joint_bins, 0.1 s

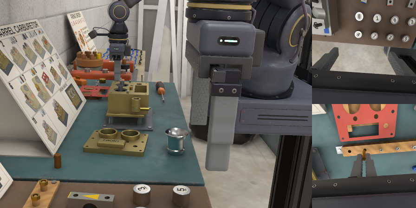R joints -1 38 -13 111 -24 30 11, 424 -259 853, 0 0 -100, -1 -100 0, 6. L joints 39 14 -23 93 -5 57 -59, 260 587 989, 0 0 -100, 0 -100 0, 110. Torso joints 542. Base. Camera 331 936 1128, -4 -95 -30, -100 3 5

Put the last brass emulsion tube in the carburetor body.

119 122 128 132 129 133 135 1 128 128 128 128 128 128 128 255 128 128 128 128
